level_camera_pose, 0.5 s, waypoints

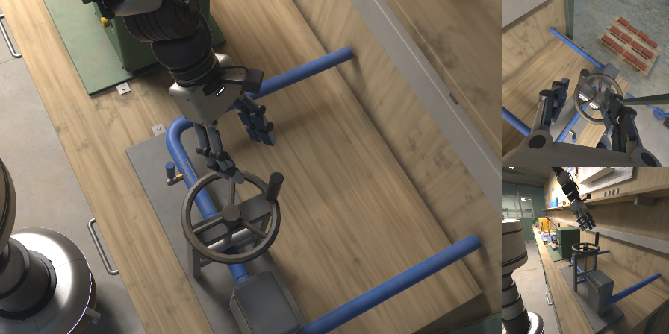R 53 801 355, 45 82 -36, -60 -3 -80, 69. Camera 2078, 7 92 38, 100 -8 0
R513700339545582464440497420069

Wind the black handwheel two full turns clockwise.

R527715331545585472448500415013
